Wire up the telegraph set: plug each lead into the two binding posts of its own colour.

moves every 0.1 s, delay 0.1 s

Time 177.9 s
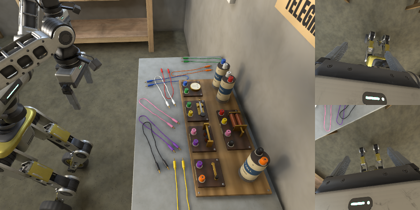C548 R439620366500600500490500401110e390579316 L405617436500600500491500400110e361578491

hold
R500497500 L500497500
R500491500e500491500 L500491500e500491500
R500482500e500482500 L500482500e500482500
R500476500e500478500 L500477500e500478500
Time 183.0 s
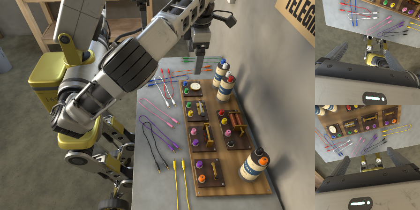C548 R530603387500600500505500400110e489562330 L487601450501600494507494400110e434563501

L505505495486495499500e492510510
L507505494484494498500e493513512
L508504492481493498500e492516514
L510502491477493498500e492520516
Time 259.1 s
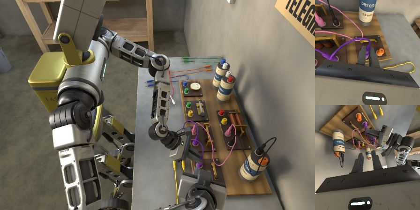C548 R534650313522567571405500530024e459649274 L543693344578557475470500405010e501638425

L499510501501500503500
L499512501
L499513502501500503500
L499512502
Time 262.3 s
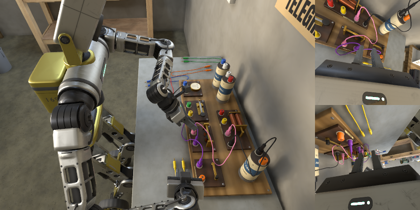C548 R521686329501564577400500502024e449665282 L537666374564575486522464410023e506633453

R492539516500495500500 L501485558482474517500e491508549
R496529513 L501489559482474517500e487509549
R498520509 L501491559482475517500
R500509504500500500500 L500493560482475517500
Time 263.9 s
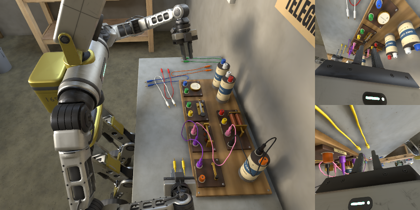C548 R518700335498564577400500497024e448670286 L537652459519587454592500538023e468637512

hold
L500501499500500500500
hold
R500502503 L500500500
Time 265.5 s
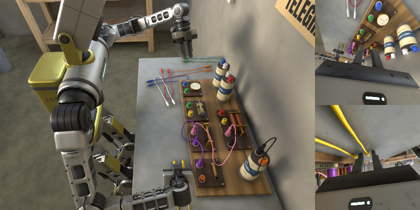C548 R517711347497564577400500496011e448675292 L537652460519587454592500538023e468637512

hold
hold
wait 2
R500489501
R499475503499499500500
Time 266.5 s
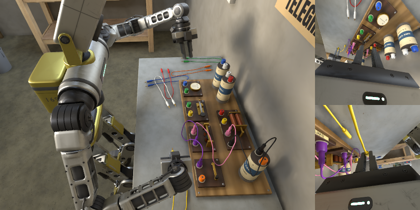C548 R514688354496569573401504490010e452671289 L537651460519587454592500539023e468637512

R482440530495491497500e536490502
R481441531495491497500e544489508
R481441533496491497500e552479508
R482441533496491497500e558471512
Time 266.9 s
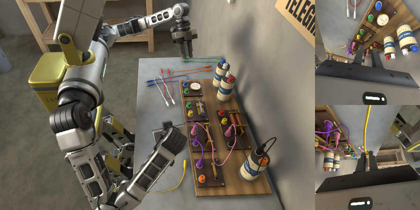C548 R505662368490575566403507477010e471665291 L537652460519587454592500539023e468637512

R482441532496490497500
R482441531496490496500
R483446529496490495500e552451527
R485453525496491495500e540440516
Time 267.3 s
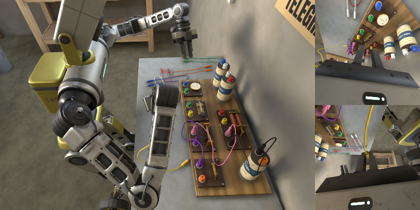C548 R498637381486580558408511462010e497647302 L537652460519587454592500539023e468637512

R488459521496491495500e529439511
R489464519495491494500e522441515
R491467519493489490500e517438520
R496472518490486486500e511437522
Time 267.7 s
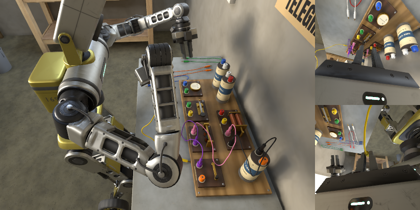C548 R492621390487587548417516447010e507620309 L537652460519587454592500539023e468637512

R509488514486484481500e505444519
R522505509484485479500e498452514
R530516504485488481500e495465506
R533522502488492485500e498484505
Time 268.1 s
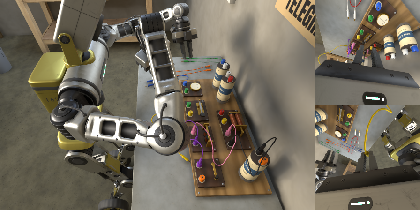C548 R500621394505597526436523426010e508599316 L537652460519587454592500539023e468637512

R534524502490494488500e502498507
R534525502491495489500
R534525502492496490500
R533524503493496491500
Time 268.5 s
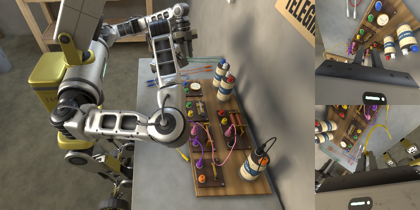C548 R515632395519597513446521418010e509600319 L537652460519587454592500539023e468637512

R533524503493496491500
R533524503493496491500
R534524502493497492500
R534524502493497493500
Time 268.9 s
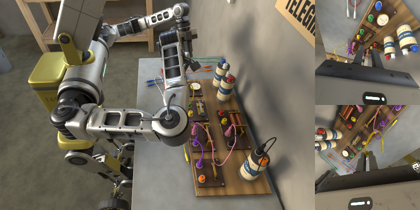C548 R530643396531595504453518413010e510604323 L537652460519587454592500539023e468637512

R533525503493497493500
R533525503494497492500
R533524503494497492500
R533524502494497493500
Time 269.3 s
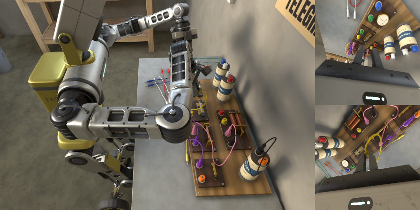C548 R545654397541591496459514410010e512607328 L537652460519587454592500539023e468637512

R533524503493497493500
R533524503493497493500
R533524503494497493500
R533525503494498493500
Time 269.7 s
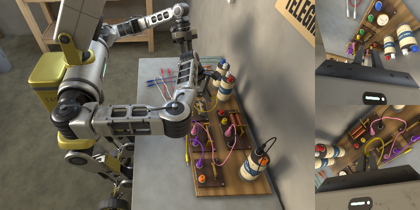C548 R559664398550586488465508407010e513612335 L537652460519587454592500539023e468637512

R532525503493498493500
R531526503493497494500
R530527503495497495500
R527528503496498495500
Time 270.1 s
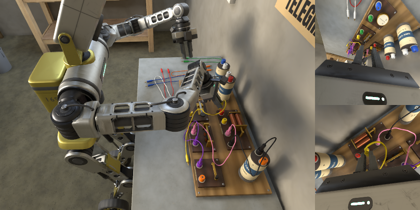C548 R573676399558579482469501405010e513618345 L537652460519587454592500539023e468637512

R521527502
R515525502
R509520501
R504515501
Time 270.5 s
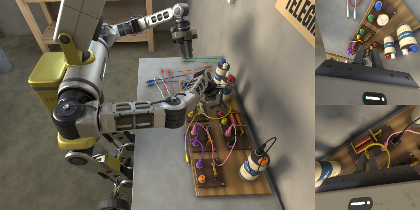C548 R581687400561577481469500405010e511625351 L537652460519587454592500539023e468637512

R501508501
R500503500500500500500
hold
hold
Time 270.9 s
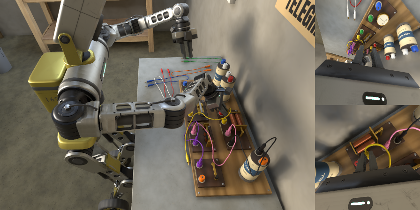C548 R581689400561577481470500405010e511626352 L537652460519587454592500539023e468637512

R499492500
R497483499
R494471498
R491464498
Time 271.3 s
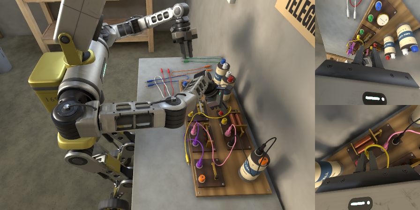C548 R579682400561577481470500405010e512622349 L537652460519587454592500539023e468637512

R489460496
R486459495
R483459495
R482460494500500500500
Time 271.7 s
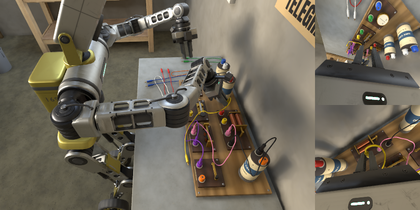C548 R573664398561577481470500405010e513611342 L537652460519587454592500538023e468637512

R481461494501499500500
R481462494
R485470495501499500500
R489479497501499500500
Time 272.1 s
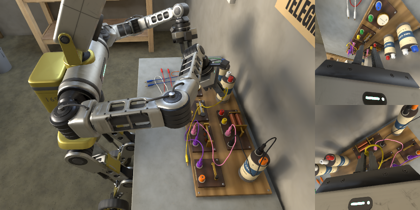C548 R566648395561577483471502404010e512602336 L537652460519587454592500539023e468637512

R495489498
hold
R500500500
hold
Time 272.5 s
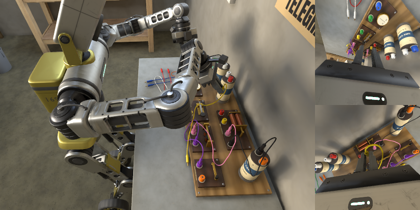C548 R564645395561577484472502404010e511600334 L537652460519587454592500539023e468637512

hold
R496492499501499500500
R492484498
R490480496501499500500
R490480497502499501500
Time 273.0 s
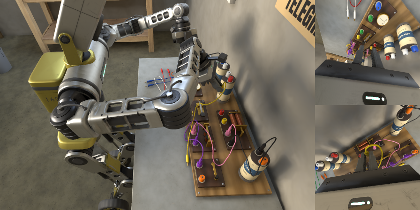C548 R562641394562577485473503404010e510597332 L537652460519587454592500539023e468637512

R490480497502499501500
R490481497501498500500
R490481497501498500500
R490480497502499500500
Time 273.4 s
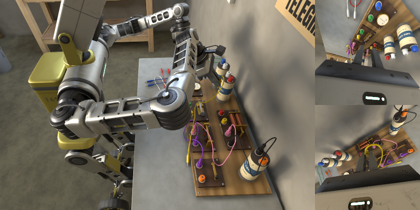C548 R557632393562578489475506403010e509593328 L537652460519587454592500539023e468637512

R490481497502499500500e497495493
R490481497502498500500
R491481496
R491480497502499500500
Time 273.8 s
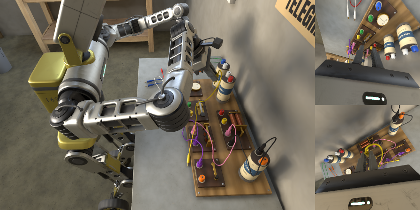C548 R553623391562578493477509403010e507590325 L537652460519587454592500539023e468637512

R490481498502498500500
R490481497502498501500
R490481496502498501500
R490480497502498500500
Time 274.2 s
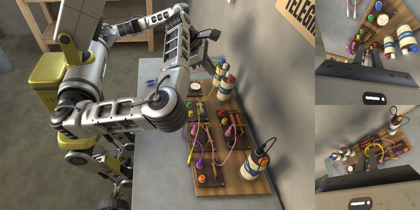C548 R549615390561579497480512403010e505587322 L537652460519587454592500539023e468637512

R490480497502498500500
R490481497502498500500
R490481497502498500500
R490481497502498500500
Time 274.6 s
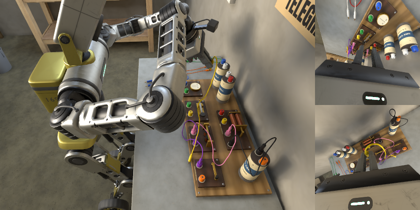C548 R544606389561579501483515403010e503584319 L537652460519587454592500539023e468637512

R490480497502498500500
R490481497503498500500e492488494
R491480497503498500500e489485492
R490481497503498501500e490488493
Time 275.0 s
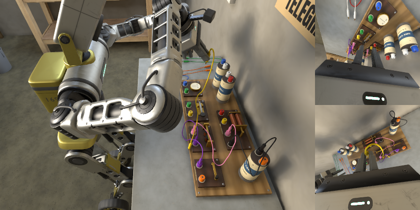C548 R540598388561579506486518403010e499579316 L537652460519587454592500539023e468637512

R490481497503498501500
R491480497503498500500
R490480497503497500500
R490481497503497500500
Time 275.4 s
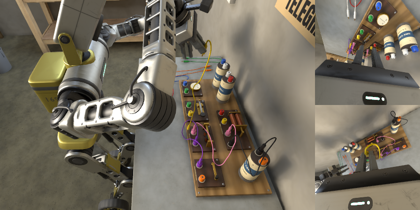C548 R535589386561579512489523403010e496576314 L537652460519587454592500539023e468637512

R490481497503497500500
R490481497504497501500
R490480497505497501500
R490481497505497501500
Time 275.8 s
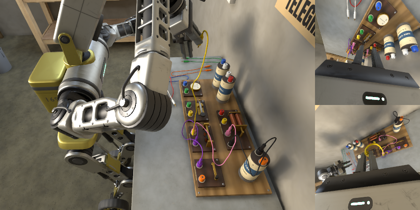C548 R531581385559578519493528404010e494574312 L537652460519587454592500539023e468637512

R490481497505496500500
R491481497506495501500
R492483498507495501500
R493486498507495502500
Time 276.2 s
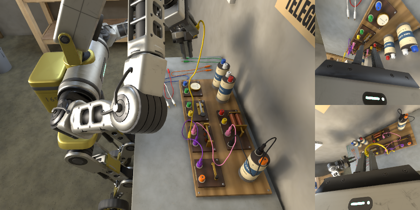C548 R527572384556577530499536407010e492573309 L537652460519587454592500539023e468637512

R495490499507495503500
R497494499507496503500
R498497500505498502500
hold
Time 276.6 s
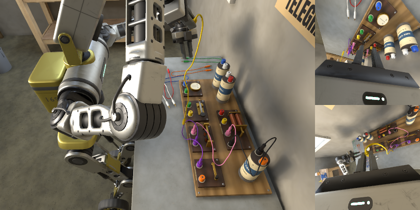C548 R525568383551575541504546411010e492575307 L537652460519587454592500539023e468637512

hold
hold
hold
hold
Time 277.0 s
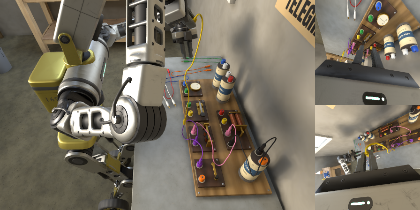C548 R525568383551575542503547412010e492575307 L537652460519587454592500539023e468637512

hold
R500500500502498504500
R500500500504497509500
R499501501505495515500
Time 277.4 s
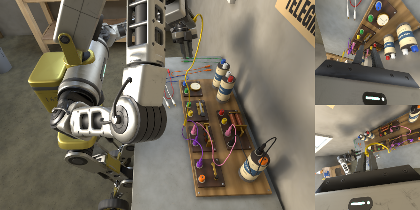C548 R524568383547576544503549413010e493576307 L537652460519587454592500539023e468637512

R497503502506494520500
R493506504505493524500
R489508507505492525500
R486511510504492524500
